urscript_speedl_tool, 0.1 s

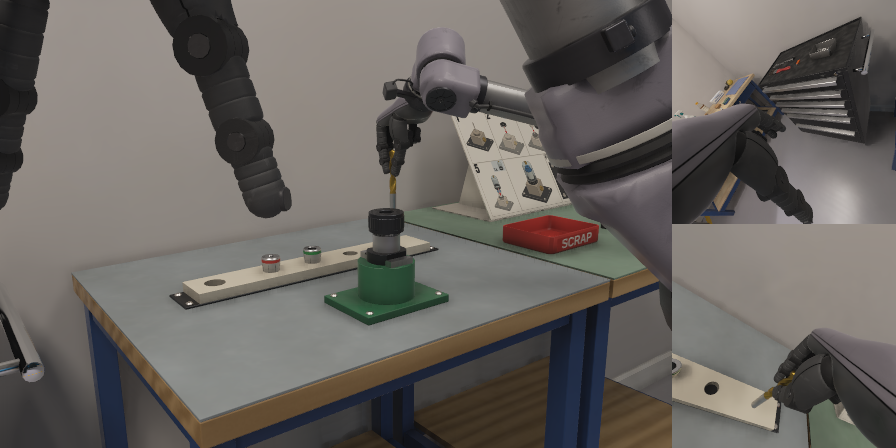R 95 160 1083, -5 99 10, -41 -11 91, 3, tips 15 36 124, 21 54 126, 5 54 125, -11 40 59, -27 38 54. L -86 39 229, 0 100 0, 99 0 -11, 96, tips 15 12 123, 26 -105 124, 5 -106 125, -16 -106 122, -40 -102 103. Base. Camera 330, -1 23 97, 100 2 0

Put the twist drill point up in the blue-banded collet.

speedl(in_tool([0.158, -0.179, -0.180, 0.01, 0.03, -0.97]), a=5) # right
rq_move(255) # right
set_thumb([0.000, 0.000, 0.000]) # right
set_index([0.000, 0.000, 0.000]) # right
set_middle([0.000, 0.000, 0.000]) # right
set_ring([0.000, 0.000, 0.000]) # right
set_little([0.000, 0.000, 0.000]) # right
speedl(in_tool([0.000, 0.000, 0.000, 0.00, 0.00, 0.00]), a=5) # left
rq_move(0) # left
set_thumb([0.000, 0.000, 0.000]) # left
set_index([0.000, 0.000, 0.000]) # left
set_middle([0.000, 0.000, 0.000]) # left
set_ring([0.000, 0.000, 0.000]) # left
set_little([0.000, 0.000, 0.000]) # left
set_base([0.000, 0.000, 0.00])
